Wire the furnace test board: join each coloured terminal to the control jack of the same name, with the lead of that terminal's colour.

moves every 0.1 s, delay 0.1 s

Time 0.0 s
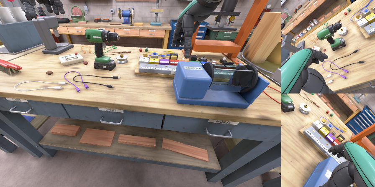C539 R535527346500600500494500600096t515488623i521606624m504606625r487607622l472604602e600520282 L443502337500600501506500400096t515512623i521394624m504394625r487393622l472396602e396502261 E497527

hold
Lm500502500
Li498500500m500519499r500511501l500502501
Li496500500m500544485r500542494l502524507
Li495500500m501554462r502563467l506554496
Lm502539457r503549448l507560468
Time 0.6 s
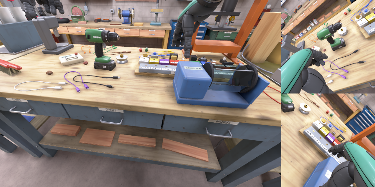C539 R535527346500600500494500600096t515488623i521606624m504606625r487607622l472604602e600520282 L443502337500600501506500400085t515512623i518395624m504430616r487425619l473413608e396502261 E497527

Li498500500m502516471l504536455
Lm501503489l501509466
Lm500501494l500499487
Lm500500495r500499495l501500495
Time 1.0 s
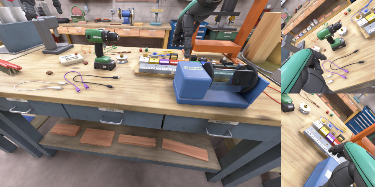C539 R535527346500600500494500600096t515488623i521606624m504606625r487607622l472604602e600520282 L443502337500600501506501400072t515512623i515395624m506456579r490461571l478462564e396502261 E497527

Rm500498500 Ll501500497
Ri498500500m500481499r500489501l500498501
Ri496500500m500456485r500458494l502476507
Ri495500500m502446462r502437467l506446496
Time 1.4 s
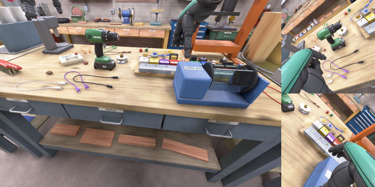C539 R535527346500600500494500600096t515488623i521606624m504600625r487604622l472604603e600520282 L443502337500600501506501400072t515512623i515394624m506456574r490460566l479461560e396502261 E497527

Rm502461457r503451448l507440468
Ri498500500m502484471l505464455
Rl501491466
Rm500499494l500501485
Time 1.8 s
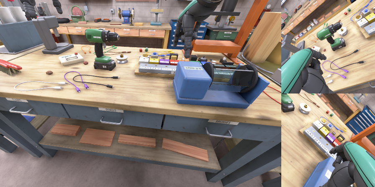C539 R535527346500600500494500600071t515488623i516605624m506544580r490539572l479537569e600520282 L443502337500600501506500400072t515512623i515394624m506456574r490460566l479461560e396502261 E497527

Rm500500495r500501495
R500496499l500500497e498502502 L500495499e501503504
R500487498501500500500e493503504 L500487497501500500500e504504510
R500478498e489500505 L500478497e507501513
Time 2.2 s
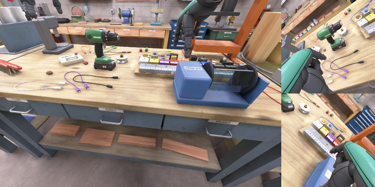C539 R535526346500600500494500600072t515488623i515606624m506544574r490540566l478539560e599522283 L443501337500600501506501400072t515512623i515394624m506456574r490460566l479461560e397504263 E497527

R500474498e487495504 L500473498e511495513
R500476498e487493503 L500475499e512492511
R500481500e489493501 L500480500e510493508
R500483501e489491500 L500482502e510492507
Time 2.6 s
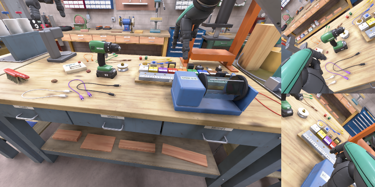C536 R535526350500600501494499600072t515488623i515606624m506544574r490540566l478539559e593529289 L443501341501600501506501400072t515512623i515394624m506456574r490460566l479461560e401511273 E497527

R500484502e490491499 L500484502e509493506
R500491502499500500500e490497500 L500490502e509498507
R500499501e491505502 L500498502e509505507
R500502501e494506502 Le505506505
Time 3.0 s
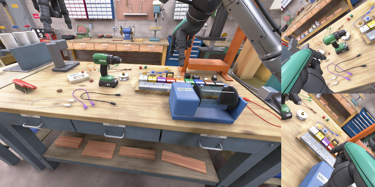C534 R534531356500600500494500600072t515488623i515606624m506544574r490540566l478539559e589538294 L442505346501600501506501400072t515512623i515394624m506456574r490460566l479461560e405520280 E497527

hold
hold
hold
B500500499
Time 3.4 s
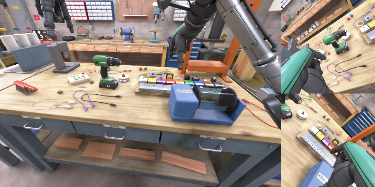C534 R534532356500600500494500600072t515488623i515606624m506544574r490540566l478539559e588539294 L442507346500600500506500400072t515512623i515394624m506456574r490460566l479461560e405521280 E497527

B503498494
B509496486
B515493477
B519490469
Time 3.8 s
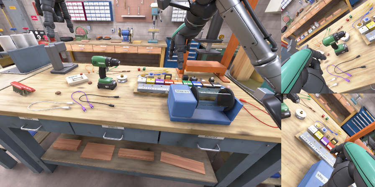C534 R534531356500600500494500600072t515488623i515606624m506544574r490540566l478539559e589539295 L442506346501600501506501400072t515512623i515394624m506456574r490460566l479461560e406522281 E497527

B523487461
B527486454
B531484449
B533482445
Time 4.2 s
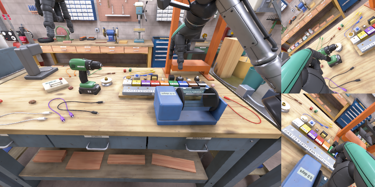C534 R534531356500600500494500600072t515488623i515606624m506544574r490540566l478539559e588539294 L442506346500600501506501400072t515512623i515394624m506456574r490460566l479461560e406521280 E497527

B535481442
B535481440
B536480440
B535480441
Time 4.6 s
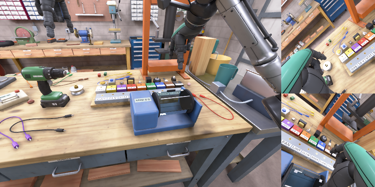C534 R534532356500600500494500600072t515488623i515606624m506544574r490540566l478539559e591539294 L442507346500600500506500400072t515512623i515394624m506456574r490460566l479461560e408521284 E497527

B533482443
B531484447
B528485453
B525487459
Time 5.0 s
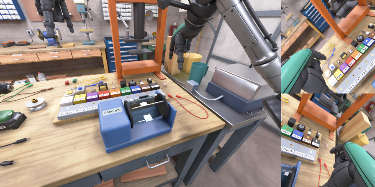C534 R534532356500600500494500600072t515488623i515606624m506544574r490540566l478539559e590539294 L443506346500600500506500400072t515512623i515394624m506456574r490460566l479461560e407521283 E497527

B520489466
B516492474
B510495483
B505498491
